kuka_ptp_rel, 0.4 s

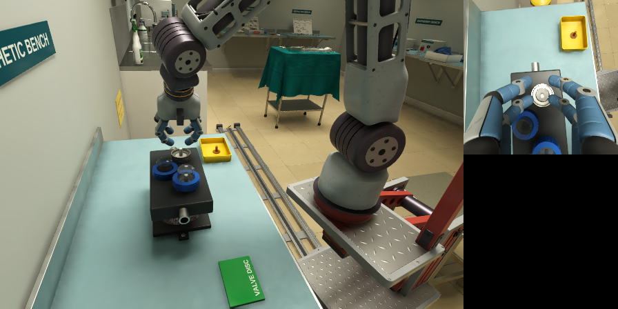R joints 16 11 119 -35 52 -160, 692 -233 191, -9 -44 -89, -97 24 -2, 25, tips 18 -21 147, 18 20 147, -18 20 147, -18 -21 146. Torso joints 361. Base. Camera 851 347 490, -41 -76 -51, -89 45 6

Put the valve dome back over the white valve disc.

PTP_REL {A1 1.67, A2 -1.00, A3 -3.58, A4 10.30, A5 1.58, A6 3.62}
GRIP(38.0)
SET_thumb({thumb_x 0.0, thumb_y -3.2, thumb_z 0.0})
SET_index({index_x 0.0, index_y 3.2, index_z 0.0})
SET_middle({middle_x 0.0, middle_y 3.2, middle_z 0.0})
SET_ring({ring_x 0.0, ring_y -3.2, ring_z 0.0})
